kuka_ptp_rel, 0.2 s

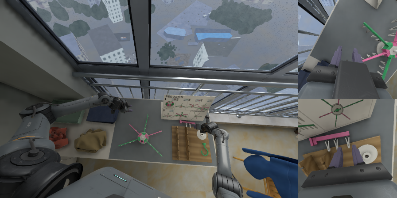R joints 17 22 -11 53 -44 -49 -149, 487 -345 69, 13 7 -99, 23 -97 -4, 30. L joints 20 59 -57 101 -40 -23 52, 396 268 181, 25 -29 -92, -77 -64 0, 35. Torso joints 659. Base. Head 22 67. Camera 214 22 1007, 36 15 -92, 37 -93 0

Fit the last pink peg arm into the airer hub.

R: PTP_REL {A1 1.68, A2 -0.57, A3 -1.53, A4 -3.92, A5 1.74, A6 0.97, A7 -1.50}
